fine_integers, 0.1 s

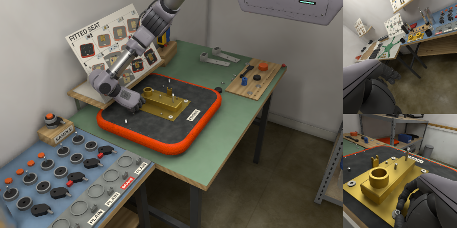R 50 -556 58, -40 -15 -90, -24 97 -6, 0, tips 15 35 109, 22 56 109, 5 43 72, -11 40 64, -27 37 58. L 475 324 399, 6 6 -100, -74 67 0, 96, tips 15 12 123, 26 -105 124, 5 -106 125, -16 -106 122, -40 -102 103. Base. Camera 913 191 893, -66 -43 -62, -53 85 -3
5001,-55609,5821,3165,-26900,1494,14,1536,3469,10856,2170,5622,10935,500,4345,7171,-1133,3995,6438,-2705,3749,5809,47509,32438,39903,-12459,27965,542,9600,1507,1204,12307,2592,-10547,12442,500,-10625,12529,-1612,-10634,12168,-3973,-10206,10316,0,0,0

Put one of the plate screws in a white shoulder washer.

4996,-55599,5727,3160,-26903,1496,511,1535,3115,10852,2171,6129,10934,500,4345,7320,-1133,3995,6588,-2701,3749,5870,47488,32463,39902,-12459,27967,548,9600,1500,1194,12310,2591,-10540,12445,500,-10616,12531,-1612,-10632,12169,-3972,-10201,10319,-15,1,-2
